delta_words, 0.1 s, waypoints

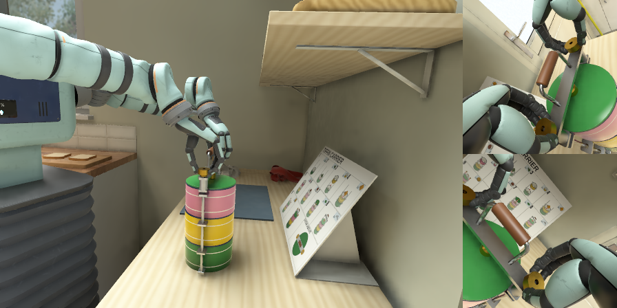R -56 140 545, 0 100 0, 100 0 -3, 18, tips 13 26 104, 20 55 105, 5 57 105. L -34 141 688, -1 100 1, -73 -1 68, 18, tips 14 -25 104, 21 -54 105, 6 -56 105. Base. Camera 1259, 1 19 98, 100 -4 0

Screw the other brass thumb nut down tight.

R near 1 cw 21 close 14t500501500i501500500m499500500 L right 1 near 1 tipnear 1 cw 21 close 14t499500500i500500500m500500499 B500500500
